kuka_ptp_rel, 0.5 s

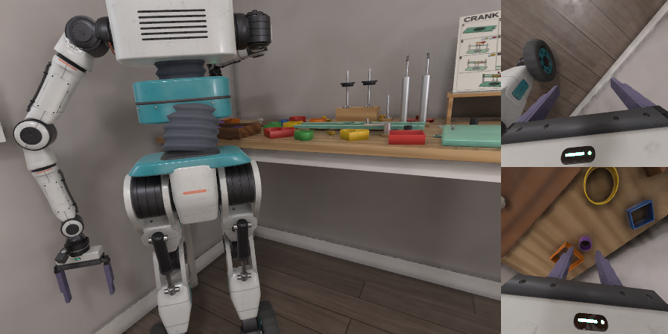R joints 92 16 -100 53 -92 74 -134, 662 -157 888, 22 -3 -97, 14 99 0, 53. L joints -6 40 -77 49 12 -9 69, 41 401 361, 0 0 -100, 0 100 0, 128. Torso joints 344. Base. Camera -868 -26 988, 95 -17 -26, -20 -98 -7

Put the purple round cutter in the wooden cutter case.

R: PTP_REL {A1 -2.04, A2 0.35, A3 -0.48, A4 0.54, A5 -1.02, A6 -2.51, A7 0.73}
